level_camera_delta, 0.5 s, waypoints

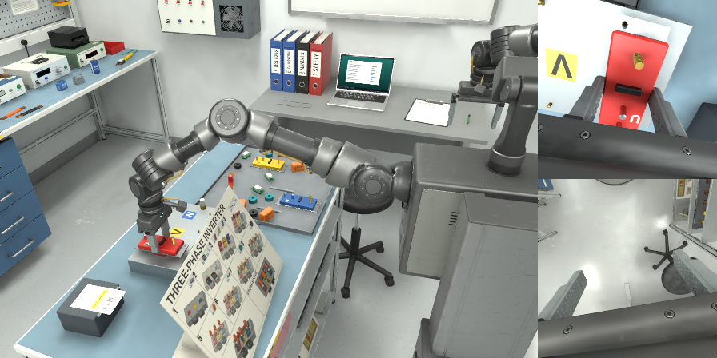R 591 581 1157, 0 100 0, -97 0 26, 110. L -343 839 946, 1 100 0, -30 0 -96, 56. Base. Camera 928, -2 55 83, 100 3 0

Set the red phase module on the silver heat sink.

R501500500 L500514501500501500490 B500500500
